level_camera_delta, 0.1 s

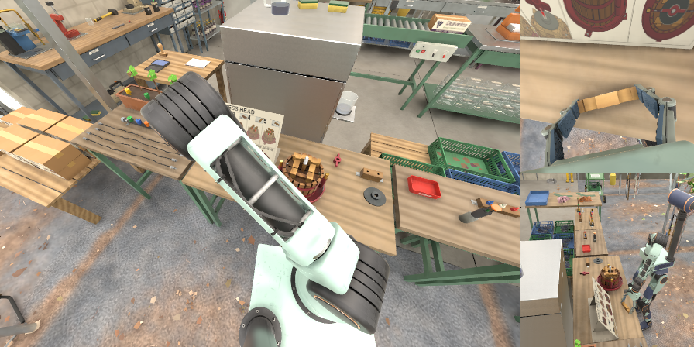R -130 736 454, -1 94 35, 100 0 2, 113. Base. Camera 1540, 0 82 57, 100 0 0

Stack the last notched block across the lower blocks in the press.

R500498500500500500490 B500500500
